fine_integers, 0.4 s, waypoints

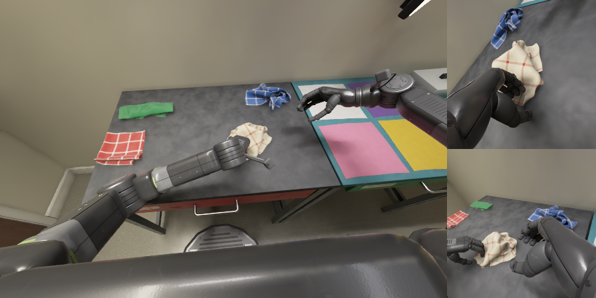R 465 -329 994, -23 73 -64, 95 31 1, 47, tips 15 16 124, 21 77 125, 4 78 126, -12 78 121, -27 80 109. L 387 -104 855, 3 -2 -100, -92 40 -4, 38, tips 15 -20 124, 21 -73 125, 4 -73 125, -13 -74 122, -28 -76 110. Base. Head -5 56. Camera 70 -9 1411, 54 -5 -84, -9 -100 0
46539,-32946,99394,-13874,-19096,-6528,4661,1471,1579,12447,2141,7709,12522,365,7771,12552,-1236,7849,12135,-2741,8032,10916,38658,-10410,85531,-17102,26160,-525,3753,1529,-2050,12392,2110,-7310,12509,437,-7295,12514,-1280,-7352,12189,-2785,-7606,10954,0,0,0,-875,9759

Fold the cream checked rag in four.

46590,-32953,99325,-13871,-19092,-6530,4640,1472,1590,12448,2137,7715,12519,369,7777,12548,-1205,7762,12214,-2764,8061,10960,39085,-10582,85456,-17100,26152,-531,2444,1574,-3170,12249,2107,-6778,12458,438,-6965,12463,-1279,-6704,12190,-2785,-7010,10954,8,-67,-3,-845,9762
